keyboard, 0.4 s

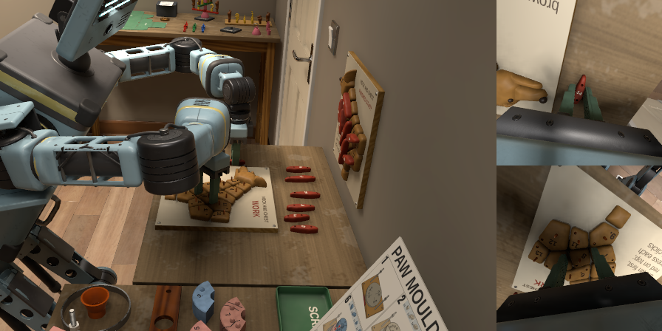R -67 653 1063, 0 100 0, -70 0 71, 45. L 1 678 1303, 0 100 0, -10 0 99, 17. Camera 695, 3 47 88, 100 -6 0

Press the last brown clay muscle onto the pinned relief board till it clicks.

R> r11 x2 L> x17
